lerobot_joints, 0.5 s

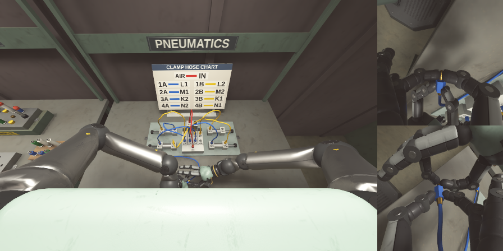R joints 47 45 -113 103 -10 19 68, 235 1 84, -24 87 -43, 59 49 65, 8, tips 0 -15 143, 23 86 142, 0 10 144, -23 82 143. L joints 53 22 -113 123 -63 -56 31, 217 29 70, 11 -17 -98, 87 50 2, 1, tips 0 12 128, 23 -78 145, 0 -7 130, -23 -78 145. Torso joints 924. Base. Head 0 57. Camera 124 -1 817, 54 0 -84, 0 -100 0
{"right_j1.pos": 46.7, "right_j2.pos": 45.3, "right_j3.pos": -113.4, "right_j4.pos": 103.2, "right_j5.pos": -10.1, "right_j6.pos": 19.3, "right_j7.pos": 67.8, "right_grip.pos": 6, "right_thumb_x.pos": 0.0, "right_thumb_y.pos": -15.1, "right_thumb_z.pos": 143.3, "right_index_x.pos": 23.0, "right_index_y.pos": 86.3, "right_index_z.pos": 141.8, "right_middle_x.pos": 0.0, "right_middle_y.pos": 10.3, "right_middle_z.pos": 144.0, "right_ring_x.pos": -23.0, "right_ring_y.pos": 82.0, "right_ring_z.pos": 143.4, "left_j1.pos": 53.5, "left_j2.pos": 21.9, "left_j3.pos": -113.1, "left_j4.pos": 122.8, "left_j5.pos": -63.5, "left_j6.pos": -56.2, "left_j7.pos": 30.9, "left_grip.pos": 1, "left_thumb_x.pos": 0.0, "left_thumb_y.pos": 11.6, "left_thumb_z.pos": 128.5, "left_index_x.pos": 23.0, "left_index_y.pos": -77.8, "left_index_z.pos": 145.3, "left_middle_x.pos": 0.0, "left_middle_y.pos": -7.1, "left_middle_z.pos": 130.0, "left_ring_x.pos": -23.0, "left_ring_y.pos": -78.5, "left_ring_z.pos": 144.7, "t1.pos": 924.0, "forward.pos": 0.0, "left.pos": 0.0, "turn_left.pos": 0.0, "pan.pos": 0.0, "tilt.pos": 57.2}

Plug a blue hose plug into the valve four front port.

{"right_j1.pos": 46.7, "right_j2.pos": 45.4, "right_j3.pos": -113.3, "right_j4.pos": 103.3, "right_j5.pos": -10.1, "right_j6.pos": 19.3, "right_j7.pos": 67.8, "right_grip.pos": 0, "right_thumb_x.pos": 0.0, "right_thumb_y.pos": 13.7, "right_thumb_z.pos": 126.3, "right_index_x.pos": 23.0, "right_index_y.pos": 87.6, "right_index_z.pos": 140.6, "right_middle_x.pos": 0.0, "right_middle_y.pos": -29.0, "right_middle_z.pos": 116.8, "right_ring_x.pos": -23.0, "right_ring_y.pos": 77.7, "right_ring_z.pos": 144.9, "left_j1.pos": 53.4, "left_j2.pos": 21.9, "left_j3.pos": -113.1, "left_j4.pos": 122.7, "left_j5.pos": -63.3, "left_j6.pos": -56.2, "left_j7.pos": 30.8, "left_grip.pos": 13, "left_thumb_x.pos": 0.0, "left_thumb_y.pos": 17.0, "left_thumb_z.pos": 128.7, "left_index_x.pos": 23.0, "left_index_y.pos": -101.0, "left_index_z.pos": 131.0, "left_middle_x.pos": 0.0, "left_middle_y.pos": -15.7, "left_middle_z.pos": 130.0, "left_ring_x.pos": -23.0, "left_ring_y.pos": -100.9, "left_ring_z.pos": 130.7, "t1.pos": 924.0, "forward.pos": 0.0, "left.pos": 0.1, "turn_left.pos": 0.0, "pan.pos": 0.0, "tilt.pos": 57.2}
